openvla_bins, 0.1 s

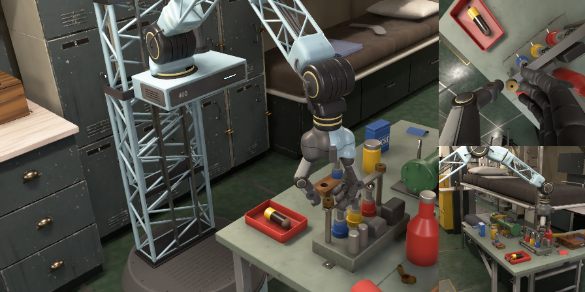R 246 112 1185, 10 89 45, 100 -9 -4, 32, tips 0 -29 176, 30 26 178, 0 26 178, -30 27 178. Camera 826, -9 -89 -45

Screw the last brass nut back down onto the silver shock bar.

128 128 128 125 96 112 53 128 128 128 128 128 128 128 128 128 128 128 128
